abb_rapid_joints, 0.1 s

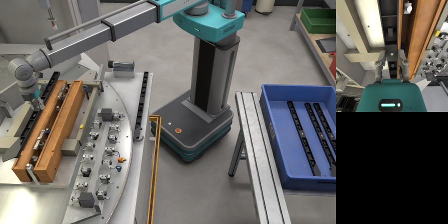R joints -2 246 276 0 -90 -43, 1053 38 1089, 0 0 -100, -71 71 0, 25. Torso joints 784. Camera 1220 1041 1930, -47 -52 -72, -74 68 0
MoveAbsJ [-2.1,246.5,276.0,0.3,-89.7,-42.8], vmax, fine, tool0;
g_MoveTo 25.2;
Set_torso [784.3];

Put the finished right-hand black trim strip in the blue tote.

MoveAbsJ [-2.8,239.4,268.8,0.3,-89.7,-42.1], vmax, fine, tool0;
g_MoveTo 0.8;
